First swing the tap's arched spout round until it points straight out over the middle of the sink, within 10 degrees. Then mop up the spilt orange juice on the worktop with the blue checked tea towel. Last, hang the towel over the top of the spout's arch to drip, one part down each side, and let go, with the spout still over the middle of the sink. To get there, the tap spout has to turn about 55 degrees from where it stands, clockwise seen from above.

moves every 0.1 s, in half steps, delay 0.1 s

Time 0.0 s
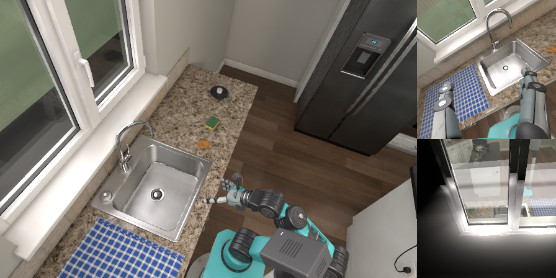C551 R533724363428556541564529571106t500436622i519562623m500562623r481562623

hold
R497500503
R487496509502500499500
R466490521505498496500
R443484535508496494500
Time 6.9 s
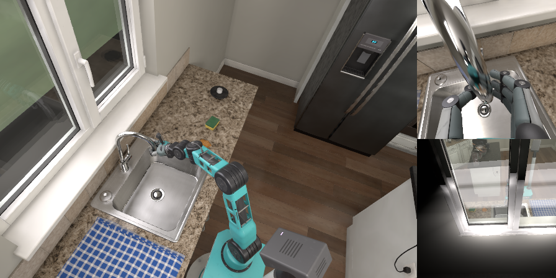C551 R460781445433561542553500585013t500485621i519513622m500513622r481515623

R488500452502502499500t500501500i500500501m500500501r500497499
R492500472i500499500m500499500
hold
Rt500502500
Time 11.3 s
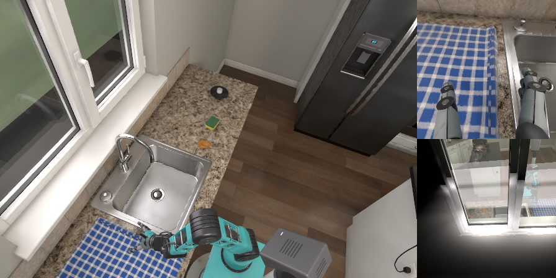C551 R451826349429564529529489595106t500436622i519563623m500563623r481562623

R493546482
R495544488
R499540496
R500532497
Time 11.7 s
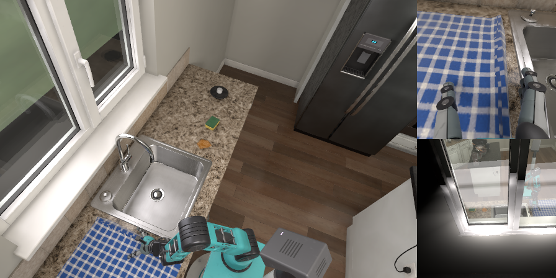C551 R450836346429564529529488595106t500436622i519563623m500563623r481562623

R500518500
Rt500500499
hold
hold
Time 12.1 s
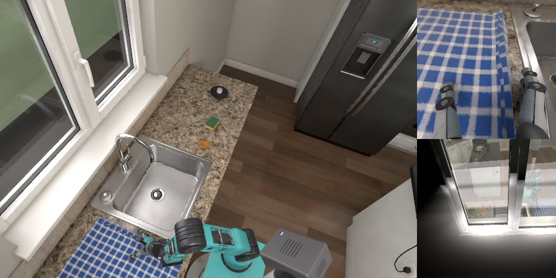C551 R450837346429564528529490595106t500436622i519563623m500563623r481563623

Rt500502500i500498500m500498500r500498500
R501504502t500504502i500498501m500498501r500498501
R501504502503498497500t500513505i500494502m500494502r500494502
Rt500518506i500492503m500492503r500491503
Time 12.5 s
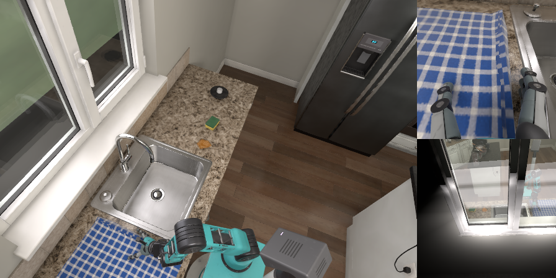C551 R450837346429564528528490595106t500437622i519561624m500561624r481562623

R501504502506498498500t500526506i500488503m500488503r500487504
hold
Rt500522503i500493501m500493501r500491502
R501508504505500496500t500521502i500494501m500494501r500491502
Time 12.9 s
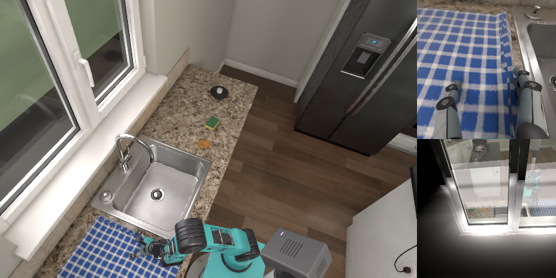C551 R450837346428564528527489596082t500452626i519549627m500549627r481554626

R501508504505498496500t500518500i500495500m500495500r500491501
R503510503505498496500t500517499i500495500m500495500r500491501
Rt500515497i500495499m500495499r500491500
R503508503505498496500t500513496i500495498m500495498r500489499
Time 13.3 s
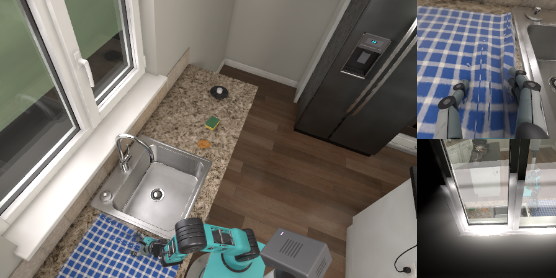C551 R450837346428564528526487596064t500465626i519543627m500543627r481550626

R501508504505498496500t500512496i500495498m500494498r500488499
R500508503505498496500t500511496i500494498m500493498r500486499
Rt500512495i500492498m500492498r500484498
R501506502502498499500t500516493i500483497m500483497r500476498
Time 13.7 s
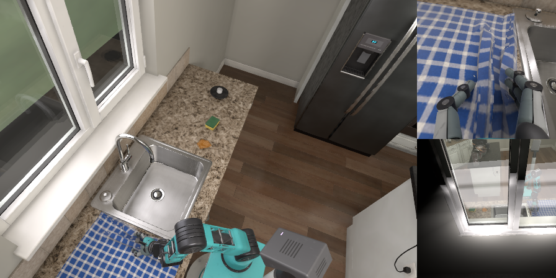C551 R450837346429564529524483596045t500475622i519535624m500535624r481544624

R502506499502498499500t500507497i500489498m500489498r500482499
R500504497502498499500t500495500i500497499m500496499r500486499
R500506497502498499500t500482502i500509500m500508500r500495499
R499506498502496499500t500489502i500502500m500502500r500489499
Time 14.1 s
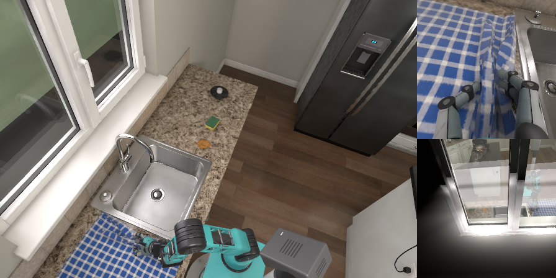C551 R450837347429564530522480595036t500477620i519527623m500528623r481537623

R499504498502496499500t500488501i500503500m500503500r500492499
R500504497502498499500t500491502i500499500m500499500r500489500
R500504497503496497500t500491502r500490500
R502506499503496497500t500497501i500499500m500499500r500496500
